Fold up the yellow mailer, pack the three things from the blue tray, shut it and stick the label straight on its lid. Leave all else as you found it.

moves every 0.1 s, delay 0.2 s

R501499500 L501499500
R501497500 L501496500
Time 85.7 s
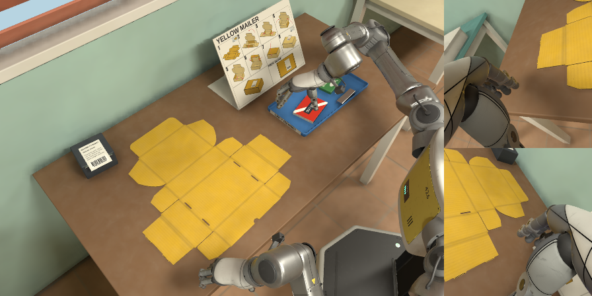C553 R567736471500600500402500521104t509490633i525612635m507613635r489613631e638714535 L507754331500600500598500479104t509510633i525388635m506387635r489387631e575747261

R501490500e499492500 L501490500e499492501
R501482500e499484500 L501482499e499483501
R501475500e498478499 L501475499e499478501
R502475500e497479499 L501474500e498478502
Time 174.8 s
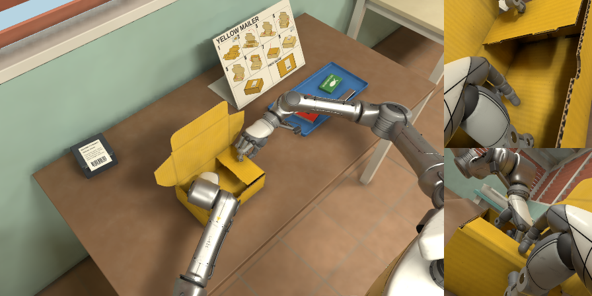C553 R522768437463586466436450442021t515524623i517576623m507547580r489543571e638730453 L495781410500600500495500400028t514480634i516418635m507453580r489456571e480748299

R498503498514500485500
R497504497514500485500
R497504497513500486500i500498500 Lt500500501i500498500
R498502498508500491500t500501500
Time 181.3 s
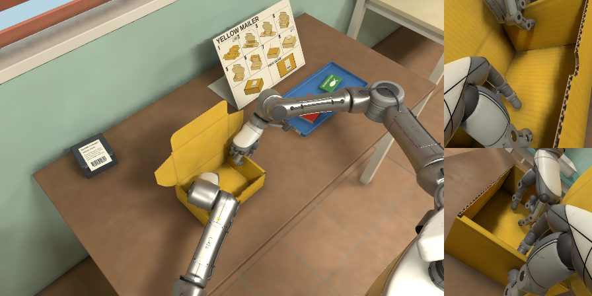C553 R522772440493600495426491433007t517532622i519563625m507546575r489543571e628713454 L495781409500600501495501400018t515474633i517425635m507453578r489456569e480748299

R502502500t502520493i504481488m500501500r500500497
R502501501t503527488i506474482m500501497r500500497
Rt503526488r500500497
R501500500t503527488i506474483m500500497r500500497
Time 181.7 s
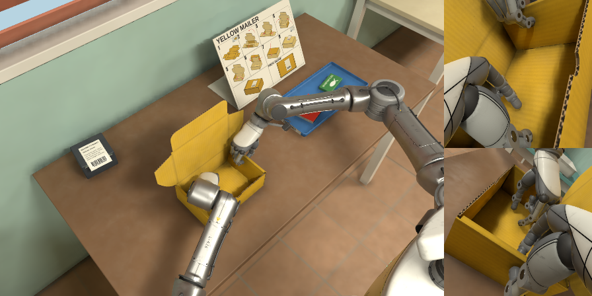C553 R522771440493600495426491433002t517536622i519561623m507548574r489543569e628712454 L495781410500600501495501400019t515474633i517425634m507453578r489456569e480747299

Rt503527488m500500497r500500497
Rt503527488i505478486m500500497r500500497
Rt503527487i505478485m500500497r500501497
R501501499t502522490i504481488r500501497
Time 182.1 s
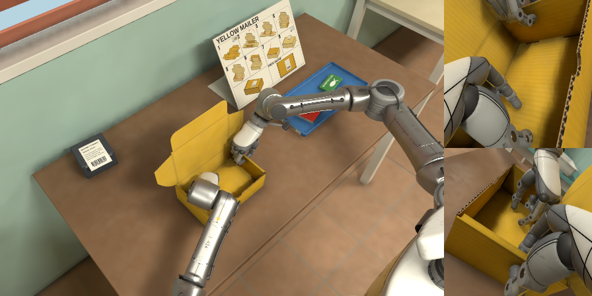C553 R522771440494600495426492433000t518538622i520557622m507548570r489543565e628712454 L495781410500600501495501400019t515475633i517425634m507453578r489456569e480747299

R501504499t501517492i503485491r500501497
R501506499t501514494i502488493
R501508499t501512496i502490495r500501498
R501510499t501510496i502491496
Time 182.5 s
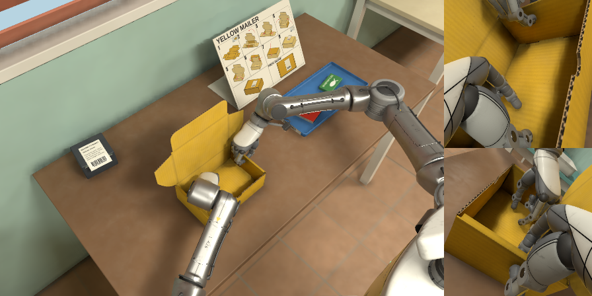C553 R522772440494600495426492434000t518538621i520558623m507548568r489544562e628712454 L495781410500600501495501400019t515474633i517425634m507453578r489456569e480747299

R501511499t500509497i501492497r500502499
R501513499t500509498i500493498
R501513500t500508498i500494498
R501514500t500508498i501493497
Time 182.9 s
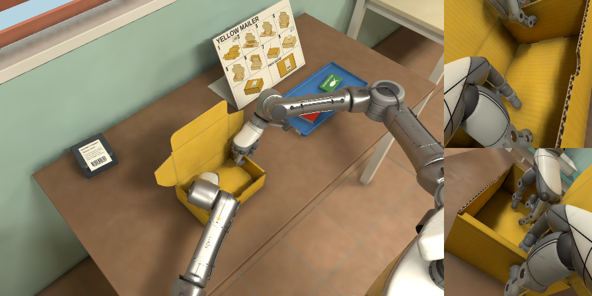C553 R522772440493600495426491433001t518537621i520558622m507549567r489546560e628713454 L495781410500600501495501400019t515474633i517425635m507453578r489456569e480747299

R501515500t500508498
R502515500t500508498i501494497
Rt501508499i501495498
Rt501508498
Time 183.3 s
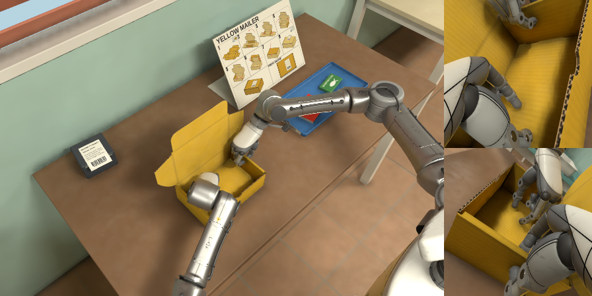C553 R522773440493600495426492433001t517536621i520557622m507549565r489547560e627713454 L495781409500600501495501400019t515474633i517424635m507453578r489456569e480747299

Rt501508498
Rt501508498
Rt500505499i500497499m500500502
Rt500501500i500499500m500500501
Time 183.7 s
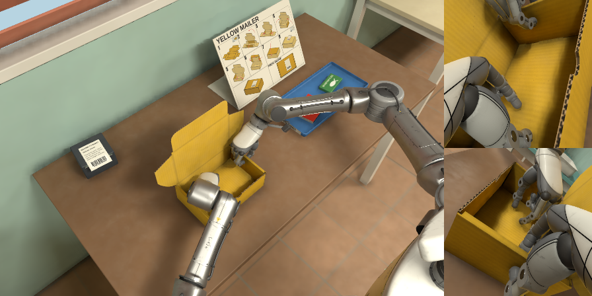C553 R522773440493600495426492433002t517535621i520557622m507550565r489547560e627713454 L495781409500600501495501400019t515474633i517424635m507453578r489456569e480747299

Rt500499500i500501500
hold
R503514501t500499500i500502500
Ri500502500
Rt499496500i499506500r500499501
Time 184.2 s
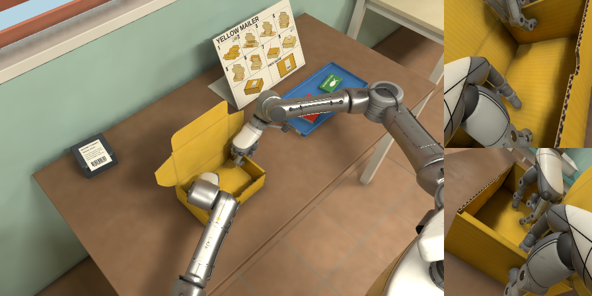C553 R521773440493600495426492433005t517533622i520558622m507549564r489547560e627714454 L495781409500600501495501400019t515474633i517424635m507453578r489456569e480747299

Rt499494500i498510501m500498509r500498505
Rt499493500i498510501m499498516r500499506
Rt499497500i499507501m499499515r500499506
Rt500501501m499500521r500499506
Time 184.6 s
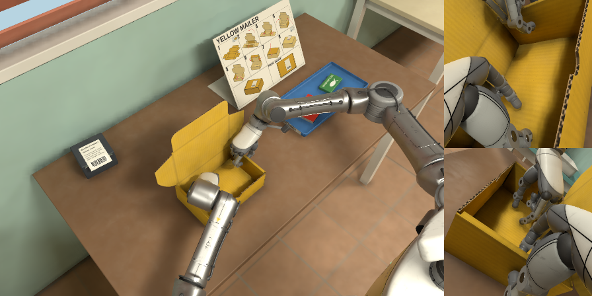C553 R521773440493600495426492433012t516529622i519566622m508548564r489545563e627714454 L495781409500600501495501400019t515474633i517424635m507453578r489456569e480747299

Rt501503501m499502520
Rt501504500m499502518r500499503
Rm499503518
Rm499504518r500500501
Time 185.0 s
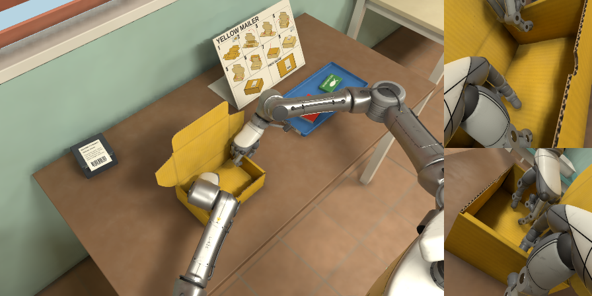C553 R522772441491600495426490433013t516529622i518570623m507545572r489544570e628713454 L495781409499600501495501400019t515474633i517424635m507453578r489456569e480747299

Rt500501500m500505519r500500501
R500515499m500506520
R500508499m499507520
R500501499m498507520
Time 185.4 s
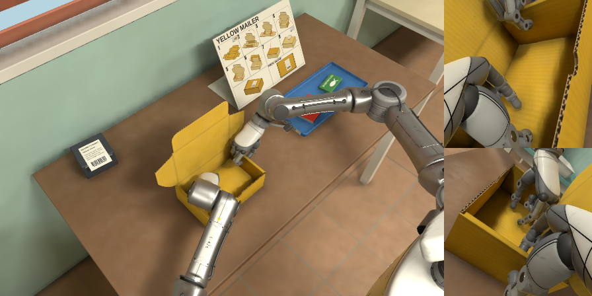C553 R522772441491599495426490434010t516531622i518570623m508544575r489544571e629714454 L495781409499600501495501400019t515474633i517424635m507453578r489456569e480747299

R500495498m498509518
R500493498m499509516
R500496499m500507508
Rm501498491
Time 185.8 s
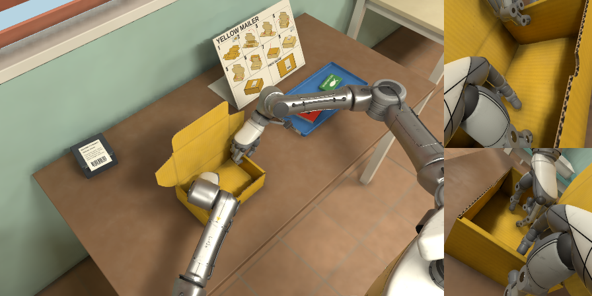C553 R522769441493600494426491433014t516531622i518572623m506551594r489544571e628712454 L495781410500600501495501400020t514475633i517425634m507453578r489456569e480747299

R501499499m501495486
Rm501495487
R500496500m500496495 L500499498
R500489500499500501500m500499498 L500483498
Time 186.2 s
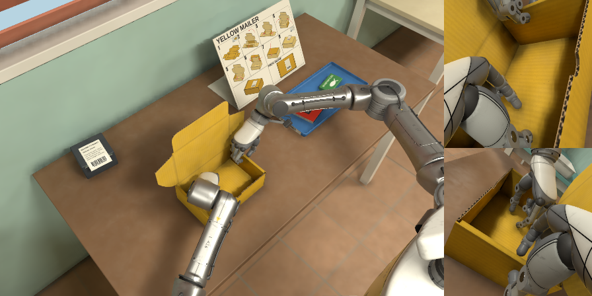C553 R522768441494600494426491433013t516531622i518571623m507548583r489544571e628712454 L495781410500600501495501400020t514475633i517425634m507453578r489456569e480747299

R501483500m500500499 L501465499
R503480500499500502500 L502454499500501500500t500502500i500498500m500500502r500500502
R503480500m500500499 L505453500500505500500
R502481500499500501500 L508455502500510500500
